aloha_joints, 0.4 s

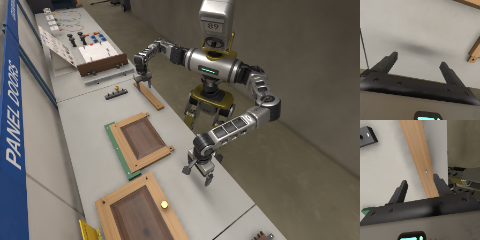R joints 109 129 -107 141 -99 97 -49, 171 -418 81, 1 0 -100, -88 47 -1, 66. L joints 102 25 -113 64 -72 80 8, 565 180 113, 0 0 -100, -46 -89 0, 110. Torso joints 413. Base. Camera 915 278 825, -59 -33 -73, -50 87 1
[1.785, 0.434, -1.966, 1.125, -1.259, 1.388, 0.145, 1.00, 1.899, 2.260, -1.874, 2.466, -1.735, 1.694, -0.850, 0.60, 0.413, 0.000, 0.000, 0.000]

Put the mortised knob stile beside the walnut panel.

[1.786, 0.436, -1.966, 1.129, -1.260, 1.388, 0.148, 1.00, 1.776, 2.360, -1.777, 2.447, -1.713, 1.645, -1.063, 0.63, 0.413, 0.000, 0.000, 0.000]
